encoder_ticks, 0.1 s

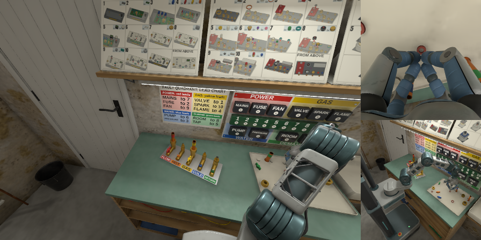R joints 27 13 41 79 0 60 -65, 567 -373 63, 0 0 -100, 91 42 0, 8, tips 0 -14 158, 14 0 158, 0 14 157, -14 0 157. Torso joints 550. Base. Camera 25 180 735, 78 15 -61, 19 -98 0
2354,2192,2512,2948,2052,2728,1313,8,0,-14,158,14,0,158,0,14,157,-14,0,157,550,0,0,2048

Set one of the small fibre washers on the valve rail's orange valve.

2353,2193,2524,2958,2051,2707,1313,8,0,-14,158,13,0,157,0,14,158,-14,0,157,550,0,0,2048
